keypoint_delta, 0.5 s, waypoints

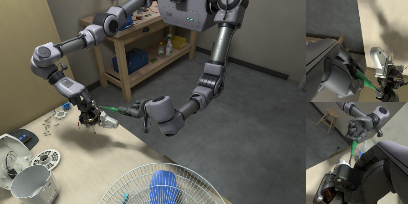R -309 543 634, 17 98 -9, 90 -19 -39, 37, tips 15 13 125, 22 64 125, 5 67 125, -12 43 55, -28 40 51. L -150 553 604, -95 6 32, -24 -79 -56, 3, tips 12 -35 124, 21 -58 126, 5 -49 123, -12 -43 56, -28 -41 50. Base. Camera 797, -3 65 76, 100 4 0

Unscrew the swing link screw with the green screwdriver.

R501498498515498493487503505t504535491i500490497m499486494r500499501l500500500 L497503497500504500501475508t511474489i498525488m500501500r500500500l500500500 B500500500
